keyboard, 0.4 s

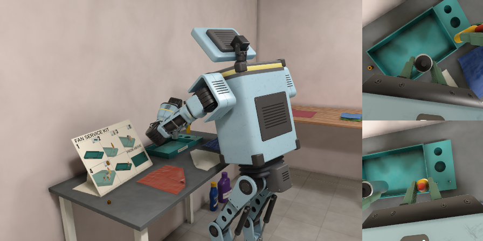R 23 498 1889, -36 91 23, 51 -1 86, 28. L -61 499 1774, -6 91 40, 99 0 16, 41. Base. Camera 635, -1 24 97, 100 4 0

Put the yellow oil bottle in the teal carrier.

R> x3 L> x3 B 11 -22 -4.2
